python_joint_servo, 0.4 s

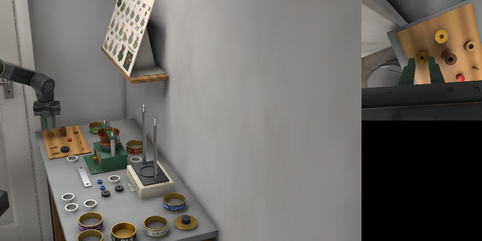R joints 19 23 95 11 50 -44, 482 -173 64, 24 8 -97, 32 -95 0, 24. Torso joints 273. Base. Camera -1303 -1129 989, 89 18 -42, 21 -98 2
arm.servo_j([0.324, 0.405, 1.666, 0.199, 0.874, -0.760])
arm.gripper.move(0.024)
torso.move(0.273)
base.move(0.000, 0.000, 0.000)

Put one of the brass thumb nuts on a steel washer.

arm.servo_j([0.318, 0.414, 1.673, 0.211, 0.854, -0.766])
